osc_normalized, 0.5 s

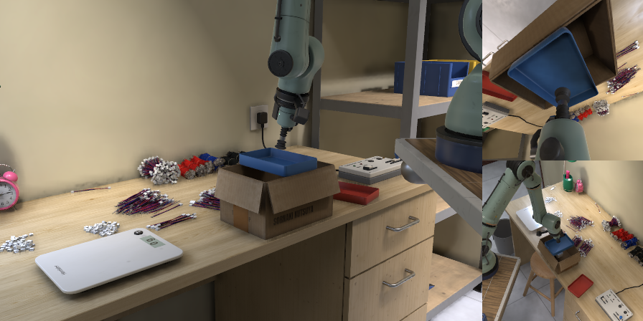R 566 -397 166, 20 -16 -97, 88 46 10, 40. Camera 562 594 382, 9 -97 -24, -100 -9 -1

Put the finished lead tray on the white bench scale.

[0.041, -0.032, -0.257, 0.121, 0.156, 0.000, -1.00]
